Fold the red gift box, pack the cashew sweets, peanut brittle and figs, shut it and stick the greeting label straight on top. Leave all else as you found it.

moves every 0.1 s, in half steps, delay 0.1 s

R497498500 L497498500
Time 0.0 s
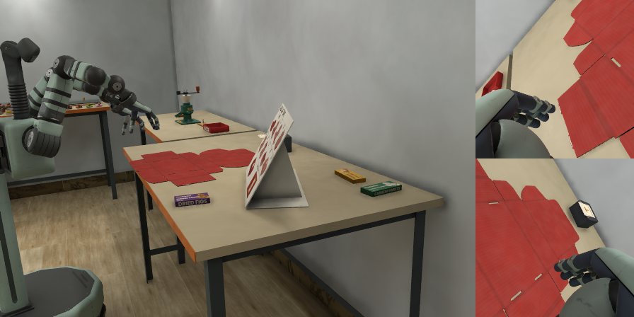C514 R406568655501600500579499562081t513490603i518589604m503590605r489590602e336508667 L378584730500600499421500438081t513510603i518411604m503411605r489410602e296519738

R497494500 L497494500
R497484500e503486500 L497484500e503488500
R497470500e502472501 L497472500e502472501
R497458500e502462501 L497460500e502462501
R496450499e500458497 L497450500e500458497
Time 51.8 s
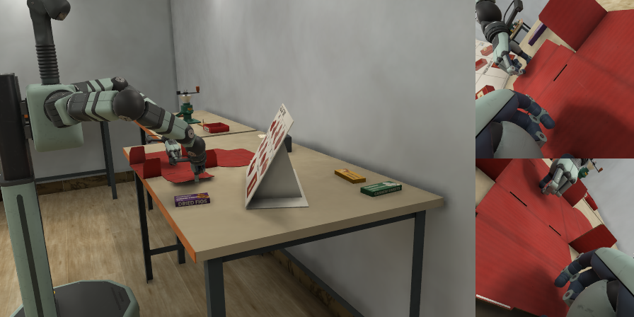C514 R457613637500598521499479598021t512515591i514561591m505537563r491534556e418534559 L427616691508599485457517589020t514484591i514439591m505464563r492466556e361534748

R491454516508500499500t503503499
R489448522506500499500
R487442528t503504499
R483440533e497484500
R480440540e501482508
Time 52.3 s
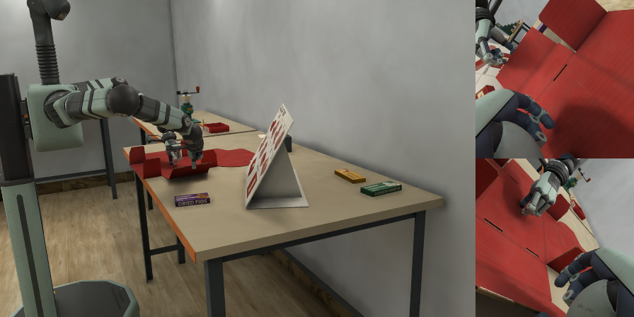C514 R455601641500597525499475597020t514516590i514561591m505537563r491534556e416531557 L427616691508599485457517589019t514483591i514439591m505464563r492466556e361534748

R479446542497500500500e505480514
R486466529t501503500
R493486512t501502501
hold
Rt500502501
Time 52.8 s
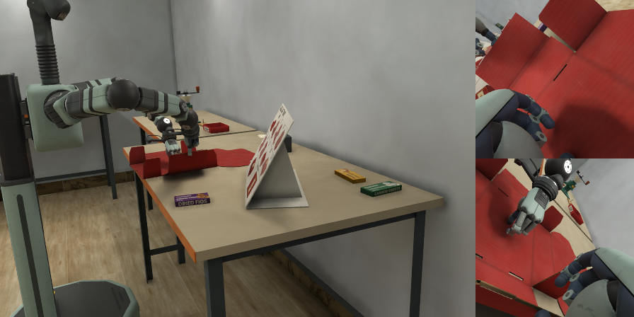C514 R452591648500597524499476597019t514518590i514561591m505537563r491534556e417527558 L427616691508599485457517589019t514483591i514439591m505464563r492466556e361534748

R498500503
R491498518497500500500t500501500
R483496533496500499500
R479490542493500500500 Lt500501502
R477486548493500500500
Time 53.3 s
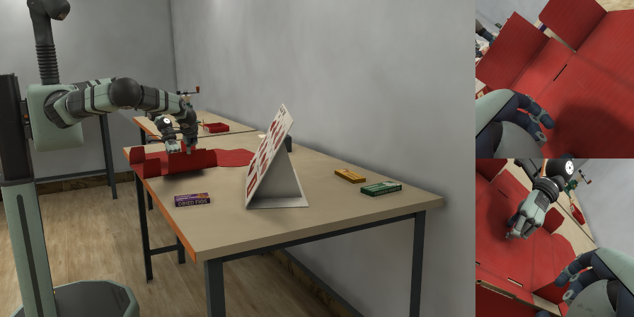C514 R450591652500598522499478598019t514518591i514561591m505537563r491534556e418526560 L427616691508599485458517589019t514483591i514439591m505464563r492466556e361534748

R477486548493500500500
R480486545
R483486537497500500500 Lt499501502
R487484528
R493470512t500501499
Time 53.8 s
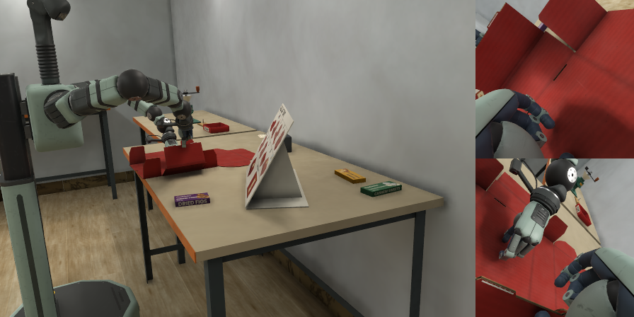C514 R444586664500599517499483599019t514517591i514561591m505537563r491534556e421520570 L427616691508599485457517589019t514483590i514439591m505464563r492466556e361534748

R501454498
R503448492t500500499
R501452496t500499500 L496506502499498502500
R487470525500494500500 L489472514499492502500e479492519
R472488554500488500500 L482432531498488499500t500502502
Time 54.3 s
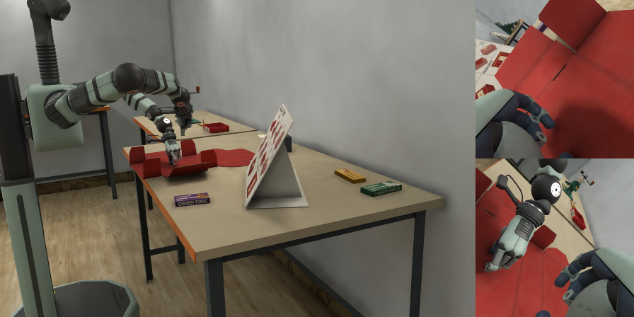C514 R444575664500598517498483598019t514518590i514561591m505537563r491534556e419516568 L426615692507599485456516588019t513482591i514439591m505464563r492466556e361534748

R462498569500486500500e521496555 L472416554497486498500t501501499
R459504566498486499500e522502558 L462428569498486499500t501500498
R461514563501484498500e521504563 L456442580500486500500
R465522561501486498500e518506563 L457454585500486500500t500499499
R467532558500486500500 L456466590500486500500
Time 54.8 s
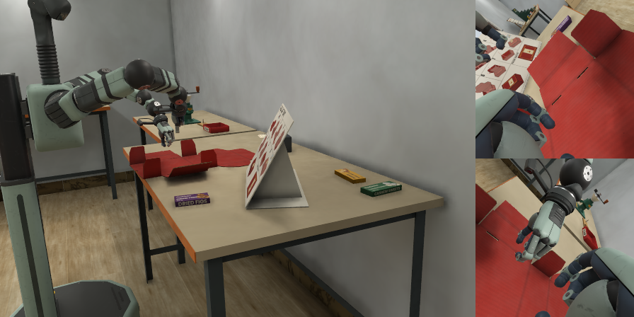C514 R435577681498599517484483597019t514517590i514561591m505537563r491534556e424514582 L418597709510598485445518581020t514484591i514439591m505464563r492466556e344524759

R470538555500486500500 L455476591502486501500
R472546549502486501500 L454484593499486502500
R474552543502486501500 L454492593499486502500
R477560535501486498500 L454502593502486501500
R480564527501486498500 L455512591502486501500
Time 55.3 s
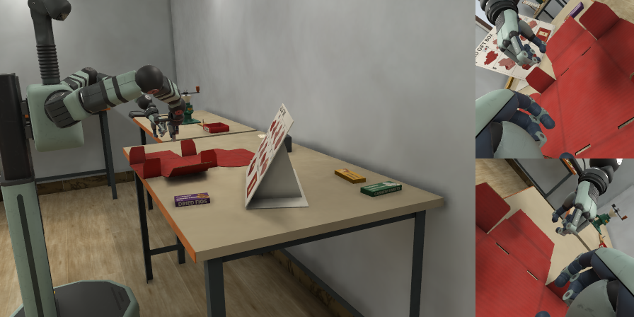C514 R427590695495599516471483594019t514517590i514561591m505537563r491534556e428519599 L406592735512598486434518573019t514483590i514439591m505464563r492466556e322522766

R485568521500486500500 L457526588500486500500
R488570516500486500500 L461542583500486500500
R491572508500486500500 L467564568502486501500
R493570502502488501500e504552525 L475576551502486501500e495540506
R497554498502492501500e501542518 L487556525
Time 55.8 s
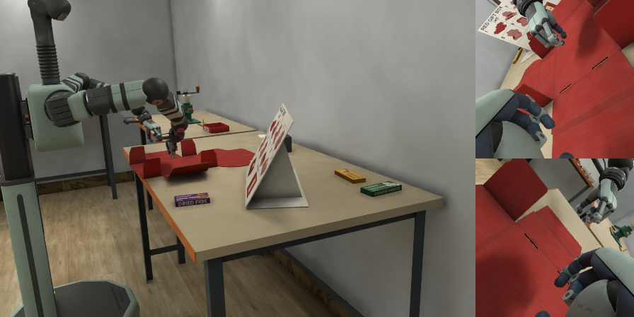C514 R423609701493599515459483590019t514517590i514561591m505537563r491534556e429530610 L396604757513598488425518564019t514483590i514439591m505464563r492466556e311528768

R498538496e501528508 L494530505
R498526496e501524506 L500514497
R500520497 L499514494
R500516497 L500510497
L500504500
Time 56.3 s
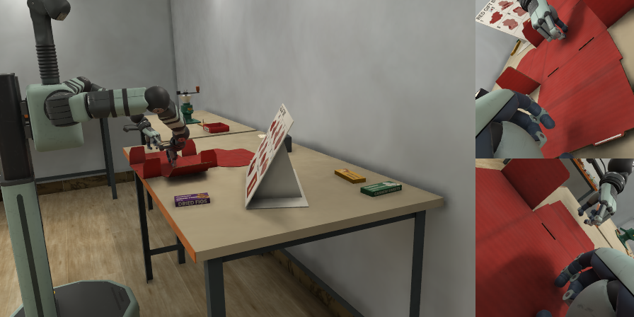C514 R423616700493598516457483589019t514518589i514561591m505537563r491534556e429537612 L395612759514598489424518562019t514483590i514439591m505464563r492466556e312533769

R498514499500500500500
Rt499499502
Rt499498503
L503500500
Rt499498503 L507510500
Rt498498504 L511520498
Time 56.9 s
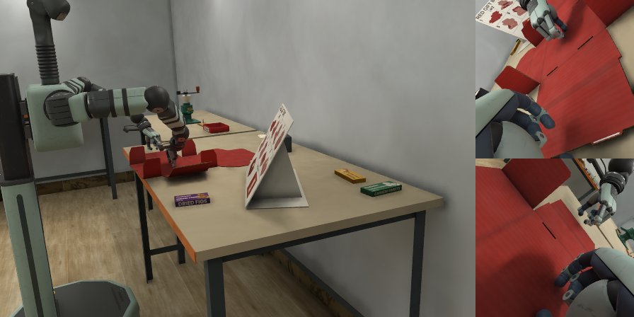C514 R423616701494599515457483589019t514518589i514561591m505537563r491534556e429537613 L395613759514598489424518562019t514483590i514439591m505464563r492466556e312533769

L510522497
Rt498498504 L504516498
Rt498497504 L502508494
L503506492
L504506491
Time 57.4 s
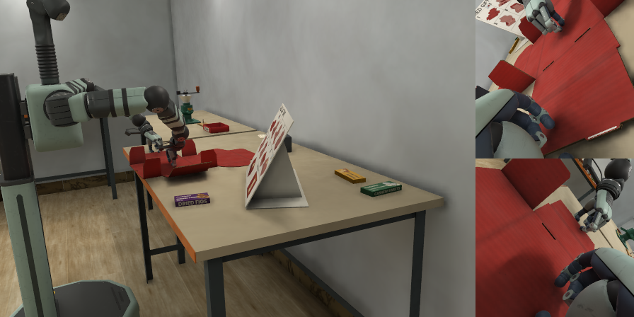C514 R423616701494599515457483589019t514517590i514561591m505537563r491534556e429537613 L397616759514598489424518562019t513483590i514439591m505464563r492466556e315535769

L503504490
L503504490t501501501
L503502492
Rt498498504 L503496492t501501502
L502490494
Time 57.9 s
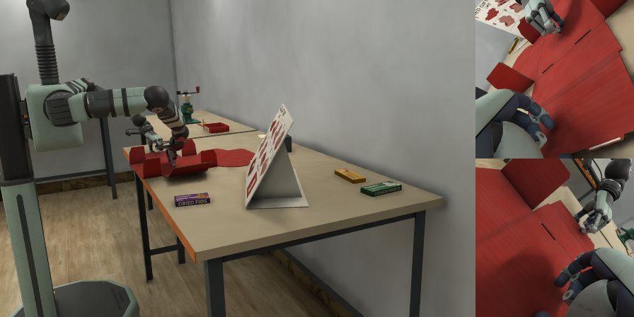C514 R423616701494599515457483589020t514517590i514561591m505537563r491534556e429537613 L397616757514598489424518562019t513483590i514439591m505464563r492466556e316534769

L503482492
L504474488
L506468482t502499499
Rt497499503 L511464476t503498499
L515464469t503497498
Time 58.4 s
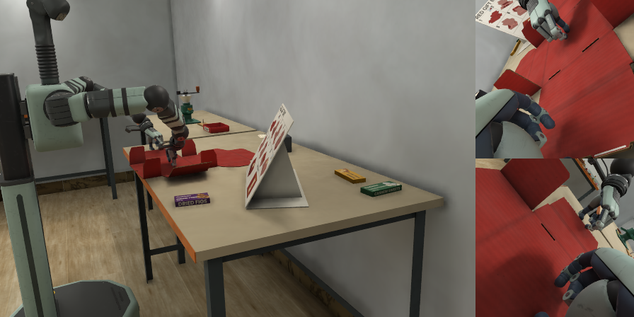C514 R423616701494599515457484589020t514516591i514561591m505537563r491534556e429537613 L398611756514598489423518562022t512486592i514439591m505464563r492466556e315532769

L517466463t504495498
L518474459
Rt499501502 L519480461t504494498
L510492473t505493498
Rt501502502 L505502484
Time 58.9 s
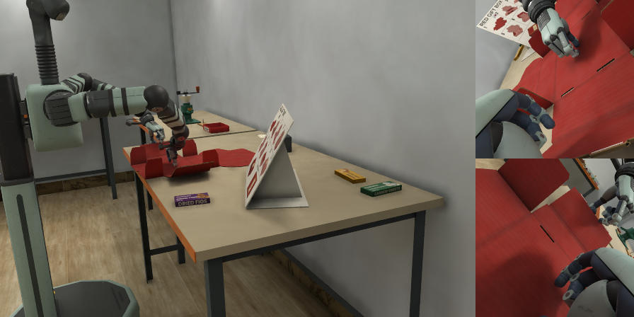C514 R424616701494599515457484589021t511515591i514561591m505537563r491534556e429537613 L401603750513599489423517562022t512486590i514439591m505464563r492466556e315528768

Rt502502502 Lt504494499
Lt503495500
Rt502502502
Lt500498500
Rt503502502 L503488490t500499501
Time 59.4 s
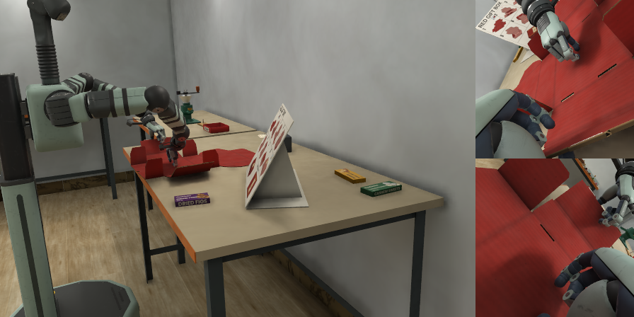C514 R424616701494599515457484589020t512516590i514561591m505537563r491534556e429537613 L402603747513598489424518562016t516480589i514439591m505464563r492466556e316528768

Rt503502503 L512472474500498500500t499500501
L519460461500496500500t499501501
Rt503502503 L520456455
L523456452
Rt504503502 L524460453t500499499e522486494
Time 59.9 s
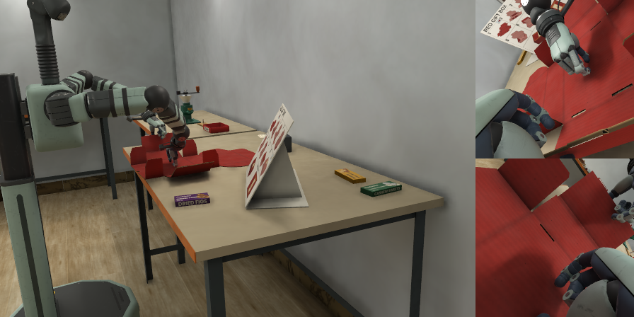C514 R424616701494599515457484589020t512516590i514561591m505537563r491534556e429537613 L405596741514598489423518561019t514483591i514439591m505464563r491466556e317525767

L527466450500500500500
L528470446
L524464458t501497498
Rt505503502 L512456484
L500450503
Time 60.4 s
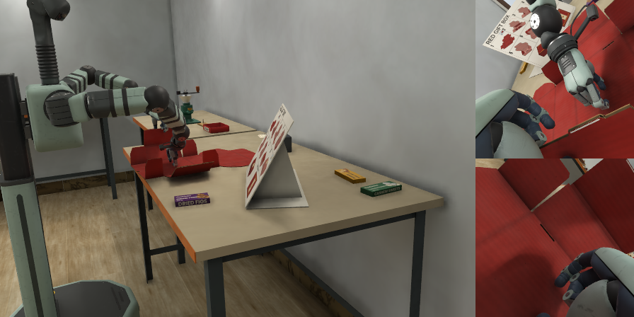C514 R424616701494599515457483589020t513517590i514561591m505537563r491534556e429537613 L411585728513599489423517561021t513484592i514439591m505463563r491466555e322519765

L496448509t502498498
R492504497497500500500 L480454500502506501500
R496480492491500498500 L454468481505518504500t500501500
R500456490488500496500t503501501 L436484462508526506500
R504440491488500493500t499499499 L432494455510528507500t499502501
